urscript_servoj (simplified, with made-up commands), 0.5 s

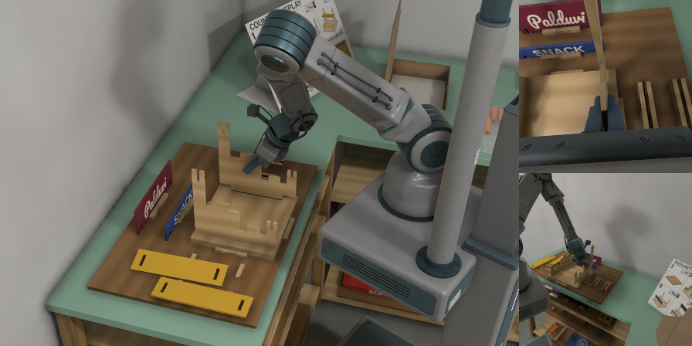R joints -49 49 -50 141 132 50 -132, 483 71 114, 51 21 -83, 38 -92 0, 6. Torso joints 561. Base. Camera -426 1151 1170, 50 -62 -61, -77 -63 1
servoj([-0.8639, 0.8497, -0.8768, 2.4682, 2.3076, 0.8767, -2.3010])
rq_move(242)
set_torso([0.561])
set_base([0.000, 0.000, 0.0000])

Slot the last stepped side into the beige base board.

servoj([-0.8546, 0.8852, -0.8609, 2.4640, 2.3370, 0.9025, -2.3134])
rq_move(255)
